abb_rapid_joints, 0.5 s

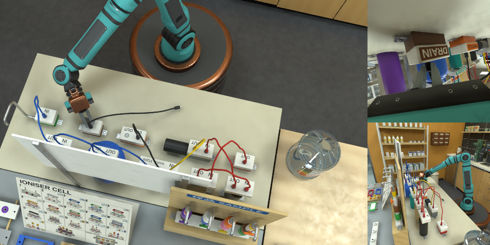R joints 25 9 116 79 68 -121, 741 -99 854, 57 74 -37, -79 61 0, 12. Base. Camera 1116 418 2494, -32 -10 -94, -43 90 5
MoveAbsJ [25.4,9.1,116.5,78.7,68.1,-121.0], vmax, fine, tool0;
g_MoveTo 12.5;
Set_base [0.0,0.0,0.0];

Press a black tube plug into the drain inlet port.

MoveAbsJ [25.3,9.4,116.7,77.9,67.6,-120.9], vmax, fine, tool0;
g_MoveTo 0.0;
Set_base [-0.2,0.0,0.0];
